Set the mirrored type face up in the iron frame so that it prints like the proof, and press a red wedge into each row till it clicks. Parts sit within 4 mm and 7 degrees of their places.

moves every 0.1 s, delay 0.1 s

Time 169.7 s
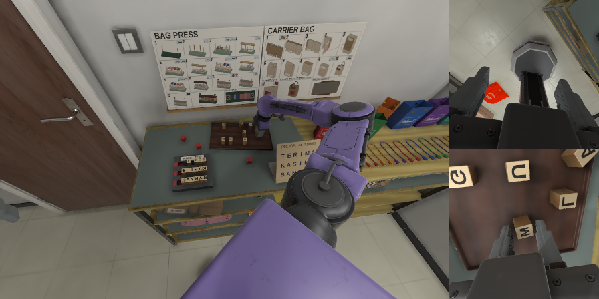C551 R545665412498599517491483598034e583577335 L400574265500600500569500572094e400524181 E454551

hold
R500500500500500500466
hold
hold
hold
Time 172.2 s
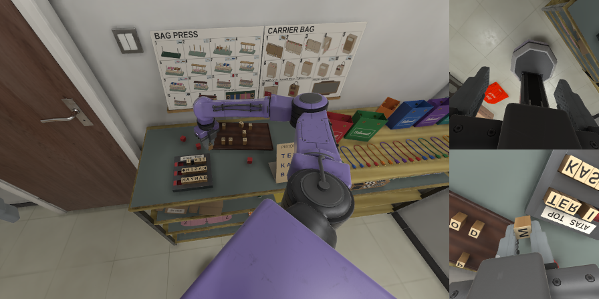C551 R476649375500600505434503425021e555579349 L400574265500600500569500572094e399524181 E454551

R439503468497441498500
R444507469497445499500
R451511473497452499500
R460512478498461500500
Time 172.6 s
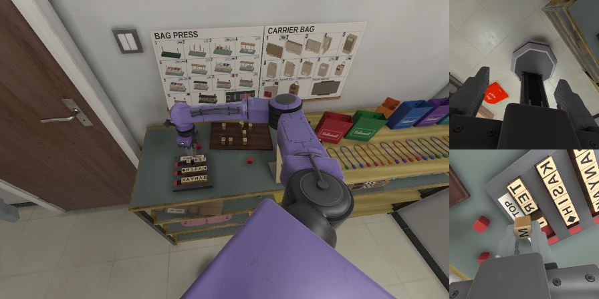C551 R459651366500600501487501401021e540581351 L400574265500600500569500572094e400524181 E454551

R471511484498472500500
R483507490499483501500
hold
R497501498
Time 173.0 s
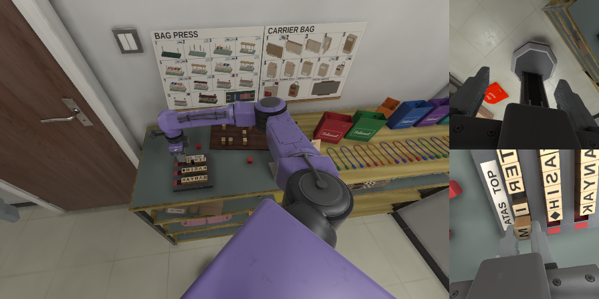C551 R452654362500600500512500401021e533583351 L400574265500600500569500572094e400524181 E454551

hold
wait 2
R500505501
R500510502500500499500
R500515502
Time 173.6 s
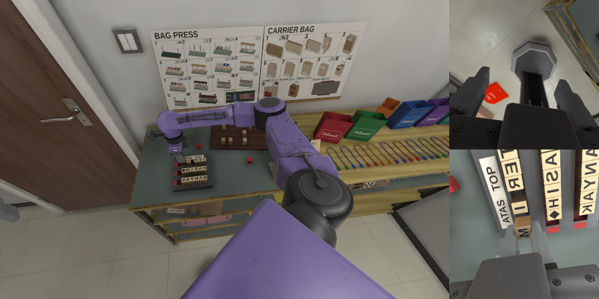C551 R451654362500600500512500401021e533584351 L400574265500600500569500572094e400524181 E454551

R500516501e497510498
R500516500
R500514500
R500512500
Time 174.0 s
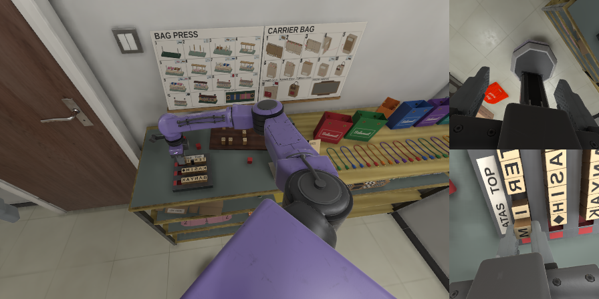C551 R451659362501600500513499401021e532586350 L400574265500600500569500572094e400524181 E454551

R501510500
R503508500
R505506501
R507504501
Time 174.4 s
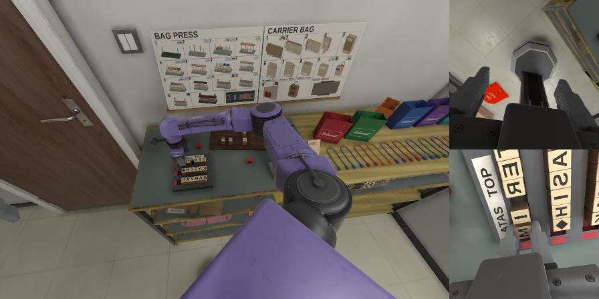C551 R451662362501600500512500401021e532587350 L400574265500600500569500572094e399524181 E454551

R508502501
R508501501
R508500501
R507500501
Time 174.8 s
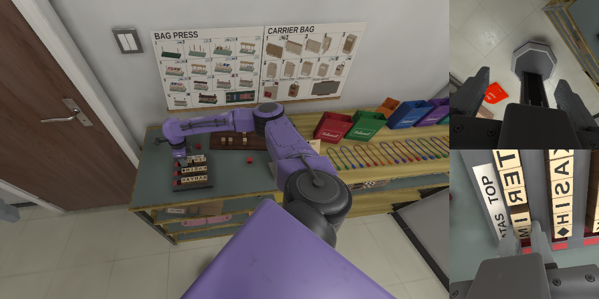C551 R454663362500600500512500401021e534587350 L400574265500600500569500572094e399524181 E454551

R507500501
hold
R504501501
hold
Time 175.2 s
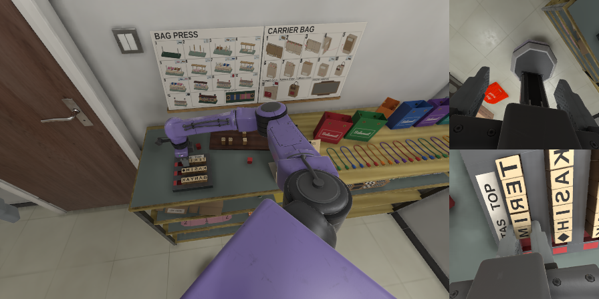C551 R456663363500600500512500401021e536587350 L400574265500600500569500572094e399524181 E454551

hold
hold
R501501500500500500510
R500501500500500500504
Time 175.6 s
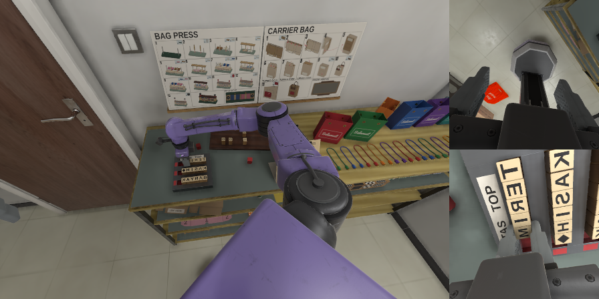C551 R456663363500600500513500401026e536587350 L400574265500600500569500572094e400524181 E454551

R500499500
R500490500
R501480501501502500500
R507474505502513502500
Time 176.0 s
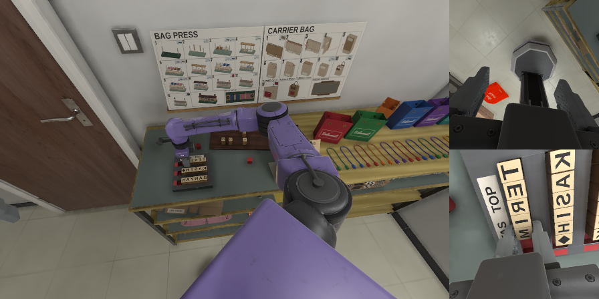C551 R456662363500600500512500401025e536586350 L400574265500600500569500572094e400524181 E454551

R515473511504527504500e524487502
R524476518505541507500e537488500
R531481524506551510500e543489498
R534486527505557512500e547490495
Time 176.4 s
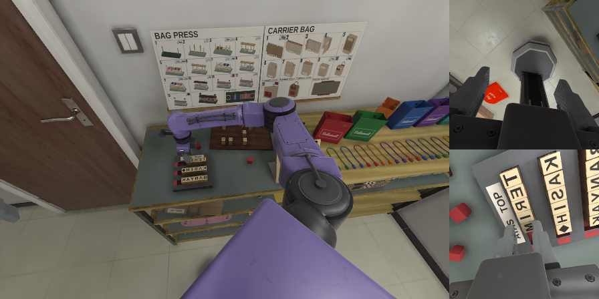C551 R460654366497600504486504401025e545582351 L400574265500600500569500572094e400524181 E454551

R536491529505560514500e548492492
R537495529503561515500e546494490
R538498530502561517500e547494487
R538499530501560519500e545495485
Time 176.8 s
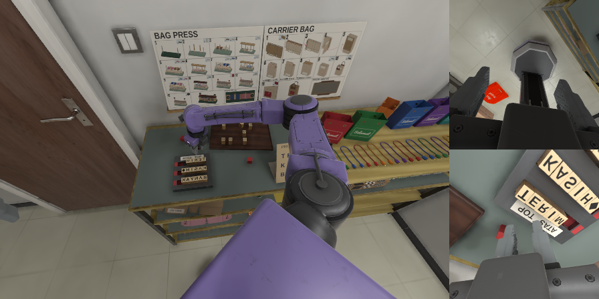C551 R471652374488598514431502428025e559580348 L400574265500600500569500572094e400524181 E454551

R538500530500559520500e542495484
R538500530498559522500e541495482
R539500531497558523500
R538500530495558525500
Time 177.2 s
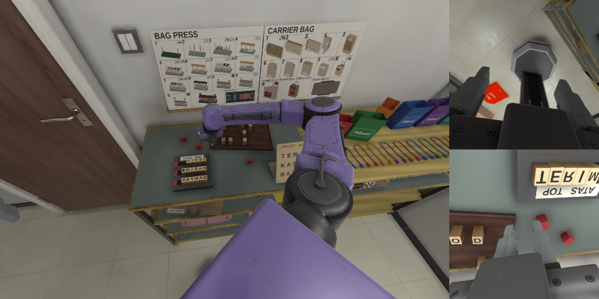C551 R482652384479595524403484481025e572578343 L400574265500600500569500572094e399524181 E454551

R539501530494557526500
R538501530493556528500
R539501530492555529500
R539500530491554530500
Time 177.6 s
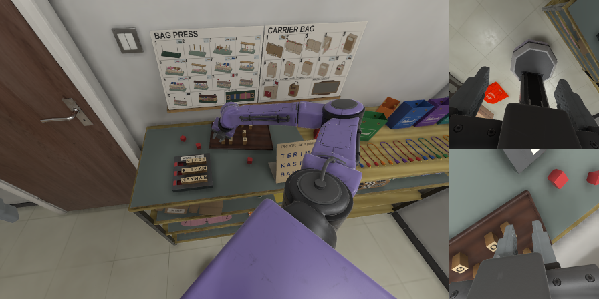C551 R494652393471590534417459538025e582576337 L400574265500600500569500572094e400524181 E454551

R539500530490553532500
R538500530489552533500
R538500530488551535500
R538501531486549536500
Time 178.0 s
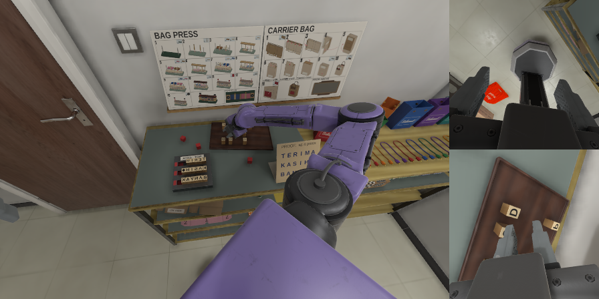C551 R505652402464583543466445576025e588575331 L400574265500600500569500572094e400524181 E454551

R538501531485548538500e513495488
R538502533484546539500e509496491
R537503533483545539500e506497495
R534506534483541538500
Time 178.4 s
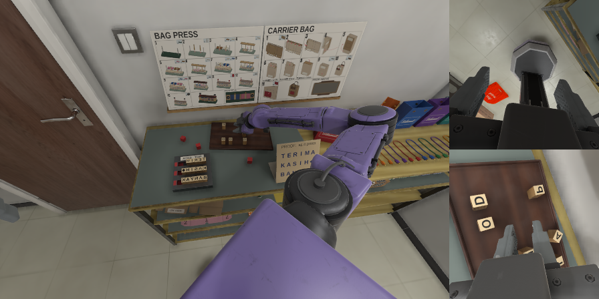C551 R516653411456574551528457586025e592574328 L400574265500600500569500572094e399524181 E454551

R530508534484537535500
R524509532486531530500
R519508527489524524500
R513505519492516516500
